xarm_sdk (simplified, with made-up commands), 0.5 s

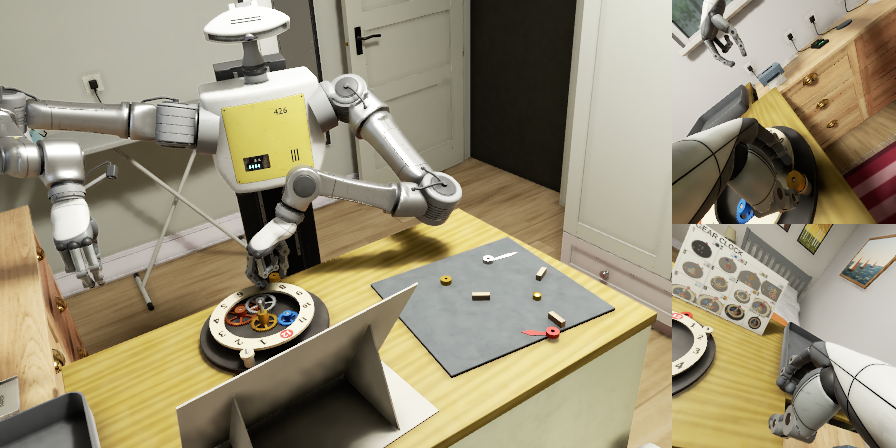R 522 -417 209, 0 0 -100, 100 0 0, 38, tips 14 23 134, 26 78 135, 7 78 136, -11 43 71. L 451 -81 63, -1 0 -100, -27 96 1, 33, tips 14 -25 134, 25 -73 135, 7 -73 135, -11 -44 71. Base. Camera 1544 -125 762, -86 17 -48, 25 96 -11
right.set_servo_cartesian([522.0, -417.0, 209.2, 179.8, -0.3, 90.3])
right.set_gripper_position(314)
right.move_thumb(14.1, 23.3, 134.1)
right.move_index(25.8, 77.8, 135.3)
right.move_middle(6.8, 77.8, 135.7)
right.move_ring(-10.9, 43.3, 71.2)
left.set_servo_cartesian([450.8, -81.2, 63.0, 179.7, -0.3, -164.6])
left.set_gripper_position(267)
left.move_thumb(14.3, -24.5, 134.5)
left.move_index(25.3, -73.3, 135.3)
left.move_middle(7.3, -73.4, 135.1)
left.move_ring(-11.1, -43.8, 71.3)
base.move(0.0, 0.0, 0.0)

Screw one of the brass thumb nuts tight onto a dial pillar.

right.set_servo_cartesian([521.9, -417.7, 208.9, 179.8, -0.3, 90.2])
right.set_gripper_position(315)
right.move_thumb(14.3, 23.3, 134.1)
right.move_index(25.8, 78.1, 135.3)
right.move_middle(6.8, 78.6, 135.6)
right.move_ring(-10.8, 43.3, 70.5)
left.set_servo_cartesian([442.2, -75.0, 61.1, 179.7, -0.2, -164.6])
left.set_gripper_position(225)
left.move_thumb(15.3, -29.5, 133.5)
left.move_index(25.3, -73.1, 135.2)
left.move_middle(6.5, -73.8, 135.6)
left.move_ring(-11.1, -43.7, 71.4)
base.move(0.0, -0.1, 0.0)
